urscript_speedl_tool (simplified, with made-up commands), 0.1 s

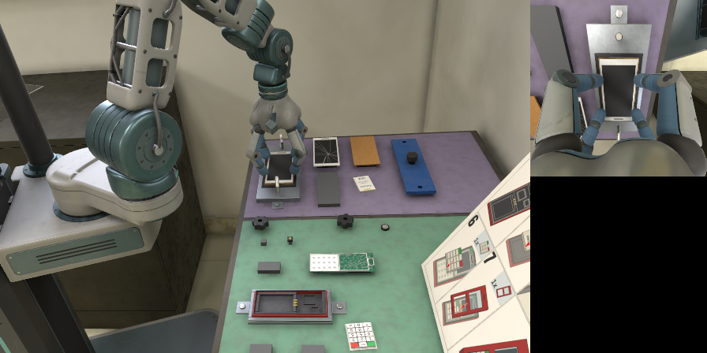R -18 541 875, 0 100 0, -65 0 76, 75, tips 0 -47 157, 47 0 158, 0 47 157, -47 0 157. Base. Camera 579, -5 55 83, 100 9 0

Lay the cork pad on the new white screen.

speedl(in_tool([-0.003, -0.004, -0.057, 0.00, 0.00, 0.00]), a=5)
rq_move(121)
set_thumb([0.000, 0.000, 0.000])
set_index([0.000, 0.000, 0.000])
set_middle([0.000, 0.000, 0.000])
set_ring([0.000, 0.000, 0.000])
set_base([0.000, 0.000, 0.00])
